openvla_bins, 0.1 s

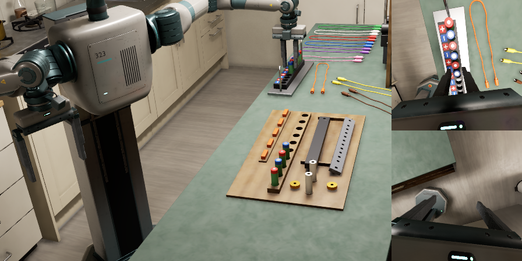R -348 87 1408, 11 88 47, -78 37 -50, 128. L 393 -274 2328, 11 88 47, 90 11 -42, 35. Base. Camera 960, -11 -88 -47

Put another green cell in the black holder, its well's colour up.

128 128 128 128 128 128 255 127 120 123 128 128 128 69 128 128 128
